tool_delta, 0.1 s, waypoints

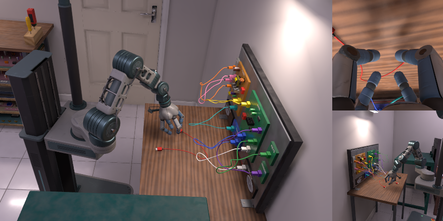R 138 1006 1107, 38 92 -10, 79 -27 55, 46, tips 0 -33 157, 32 0 157, 0 32 157, -32 0 157. Base. Camera 1068, 6 62 78, 100 -9 0

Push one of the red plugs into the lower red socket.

R524542510504491522501t500500500i500500500m500500500r500500500 B500500500
